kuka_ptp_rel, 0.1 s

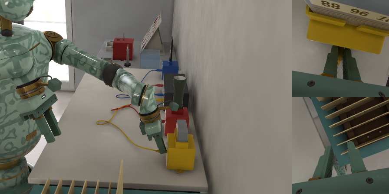R joints 141 64 -110 129 -114 95 -155, 452 -258 215, 38 6 -92, 16 -99 1, 27. L joints 85 2 -67 57 82 -112 105, 664 50 52, 33 13 -94, 35 -94 0, 11. Torso joints 259. Base. Camera 951 -910 683, -32 86 -40, 93 36 4

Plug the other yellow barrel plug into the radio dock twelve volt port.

R: PTP_REL {A1 0.01, A2 0.10, A3 -0.02, A4 0.02, A5 -0.01, A6 -0.01, A7 -0.06}
L: PTP_REL {A1 -0.06, A2 0.03, A3 -0.03, A4 0.30, A5 0.09, A6 -0.23, A7 0.32}
L: GRIP(0.0)
SET_base({forward 0.3, left 0.1, turn_left 0.01})
